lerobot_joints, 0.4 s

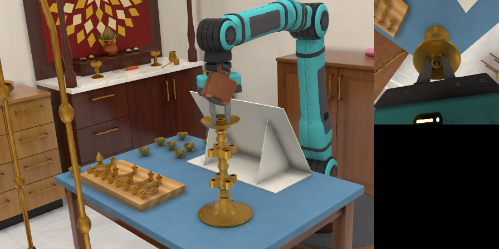R joints -34 3 89 0 87 -45, 581 357 286, 0 0 -100, -98 19 0, 26. Base. Camera 1002 1486 642, -27 -92 -29, -95 30 -7
{"j1.pos": -34.4, "j2.pos": 3.2, "j3.pos": 89.3, "j4.pos": 0.0, "j5.pos": 87.2, "j6.pos": -44.9, "grip.pos": 24, "forward.pos": 0.0, "left.pos": 0.0, "turn_left.pos": 0.0}

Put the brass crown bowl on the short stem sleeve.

{"j1.pos": -34.5, "j2.pos": 3.1, "j3.pos": 90.4, "j4.pos": 0.0, "j5.pos": 86.3, "j6.pos": -44.8, "grip.pos": 0, "forward.pos": -0.1, "left.pos": 0.0, "turn_left.pos": 0.0}
